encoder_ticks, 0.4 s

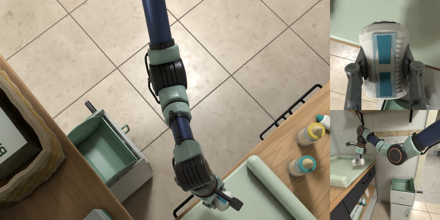R joints 28 47 71 16 -103 -41, 582 -243 968, 35 12 -93, 31 -95 -1, 39. Torso joints 327. Base. Camera 540 -368 2084, -21 16 -96, 65 76 -2
2372,2581,2858,2233,882,1585,39,327,0,0,2048

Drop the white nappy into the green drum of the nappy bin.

2457,2482,3040,2216,785,1568,38,327,0,0,2048
